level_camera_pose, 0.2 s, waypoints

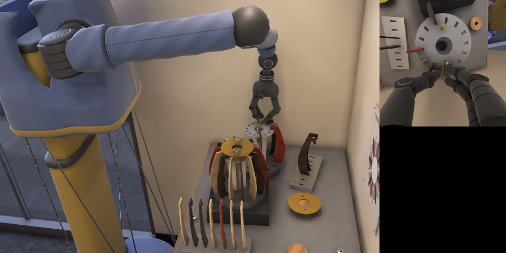R 240 850 1481, -5 100 4, -88 -7 47, 9, tips 0 -16 176, 15 15 178, -15 15 178. Base. Camera 1071, -5 51 86, 100 10 0
R560712620495600504412493547009t500500500i500500500m500500500 B500500500

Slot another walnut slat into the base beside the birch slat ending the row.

R560708620496600505412494547009t500499500
